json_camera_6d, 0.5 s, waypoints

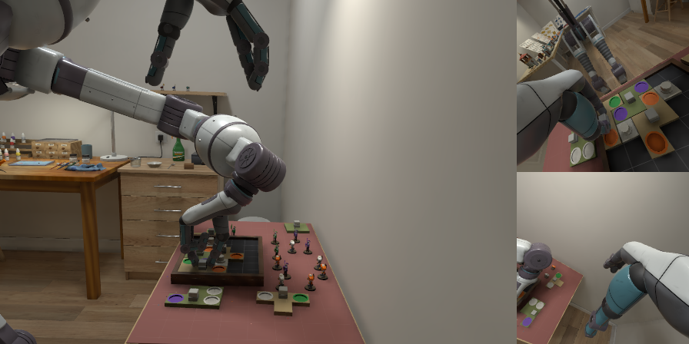R -76 -137 513, -3 98 19, 100 3 1, 119, tips 21 -14 152, 30 130 154, 6 130 155. L -126 196 814, -7 98 20, 100 6 4, 4, tips 21 -40 153, 24 -74 155, 9 -54 87. Base. Camera 1181, 3 -98 -19
{"right": {"position": [-0.076, -0.137, 0.513], "rotation": [-0.007, -0.194, 0.981, 0.999, 0.032, 0.013], "gripper": 0.119, "thumb": [0.021, -0.014, 0.152], "index": [0.030, 0.130, 0.154], "middle": [0.006, 0.130, 0.155]}, "left": {"position": [-0.126, 0.196, 0.814], "rotation": [-0.024, -0.203, 0.979, 0.998, 0.059, 0.037], "gripper": 0.004, "thumb": [0.021, -0.040, 0.153], "index": [0.024, -0.074, 0.155], "middle": [0.009, -0.054, 0.087]}, "base": [0.000, 0.000, 0.000]}

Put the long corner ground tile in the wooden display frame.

{"right": {"position": [-0.076, -0.137, 0.513], "rotation": [-0.007, -0.194, 0.981, 0.999, 0.032, 0.013], "gripper": 0.119, "thumb": [0.021, -0.014, 0.152], "index": [0.030, 0.130, 0.154], "middle": [0.006, 0.130, 0.155]}, "left": {"position": [-0.125, 0.196, 0.814], "rotation": [-0.024, -0.203, 0.979, 0.998, 0.059, 0.037], "gripper": 0.009, "thumb": [0.021, -0.035, 0.153], "index": [0.023, -0.079, 0.155], "middle": [0.009, -0.054, 0.088]}, "base": [0.000, 0.000, 0.000]}
